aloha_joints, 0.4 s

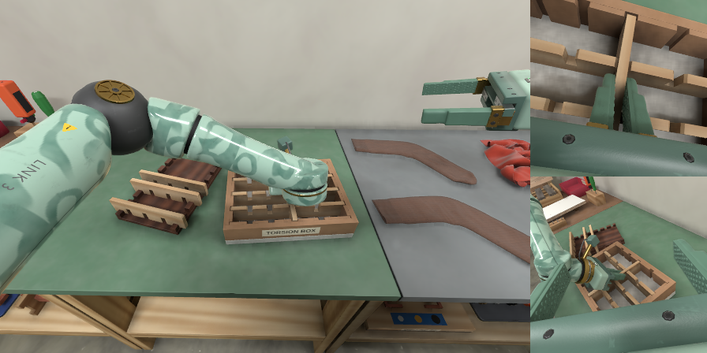R joints 71 50 -36 91 -79 74 -65, 576 -184 857, 28 93 -24, 96 -29 -1, 110. L joints 106 7 -117 91 -156 89 88, 598 39 598, 67 17 -72, 26 -97 1, 10. Torso joints 276. Base. Head 11 43. Camera 168 16 1018, 72 14 -68, 19 -98 0
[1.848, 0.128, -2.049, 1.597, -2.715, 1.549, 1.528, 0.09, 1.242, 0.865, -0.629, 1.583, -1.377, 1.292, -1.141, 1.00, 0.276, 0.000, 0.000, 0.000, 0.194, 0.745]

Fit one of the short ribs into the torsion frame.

[1.828, 0.137, -2.042, 1.580, -2.690, 1.518, 1.508, 0.23, 1.251, 0.859, -0.632, 1.571, -1.379, 1.298, -1.144, 1.00, 0.275, 0.000, 0.000, 0.000, 0.194, 0.745]
